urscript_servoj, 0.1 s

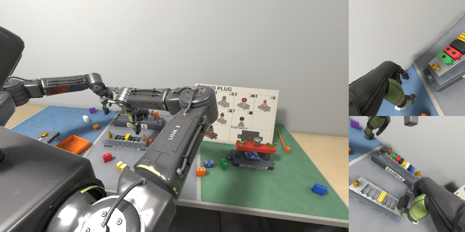R joints 104 9 -104 93 66 -67 79, 512 72 1005, -1 -1 -100, 97 24 -1, 19, tips 15 23 124, 15 70 125, 6 45 63, -10 43 56, -22 42 51. L joints 94 47 -97 81 56 -72 53, 622 344 993, -5 20 -98, -96 -27 0, 32, tips 15 -14 124, 15 -79 126, 6 -43 74, -10 -41 66, -21 -40 59. Torso joints 432. Base. Camera -27 -326 1463, 79 31 -52, 37 -93 2
servoj([1.8104, 0.1578, -1.8193, 1.6287, 1.1542, -1.1617, 1.3786]) # right
rq_move(204) # right
set_thumb([0.015, 0.023, 0.124]) # right
set_index([0.015, 0.070, 0.125]) # right
set_middle([0.006, 0.045, 0.063]) # right
set_ring([-0.010, 0.043, 0.056]) # right
set_little([-0.022, 0.042, 0.051]) # right
servoj([1.6427, 0.8190, -1.6887, 1.4221, 0.9857, -1.2549, 0.9258]) # left
rq_move(170) # left
set_thumb([0.015, -0.014, 0.124]) # left
set_index([0.015, -0.079, 0.126]) # left
set_middle([0.006, -0.043, 0.074]) # left
set_ring([-0.010, -0.041, 0.066]) # left
set_little([-0.021, -0.040, 0.059]) # left
set_torso([0.432])
set_base([0.000, 0.000, 0.0000])

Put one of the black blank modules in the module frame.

servoj([1.7789, 0.1038, -1.8357, 1.5782, 1.1237, -1.1350, 1.3930]) # right
rq_move(244) # right
set_thumb([0.016, 0.035, 0.123]) # right
set_index([0.016, 0.059, 0.123]) # right
set_little([-0.022, 0.042, 0.050]) # right
servoj([1.6138, 0.7410, -1.6968, 1.1513, 0.9982, -1.1520, 0.7559]) # left
rq_move(168) # left
set_index([0.015, -0.080, 0.126]) # left
set_little([-0.021, -0.039, 0.060]) # left
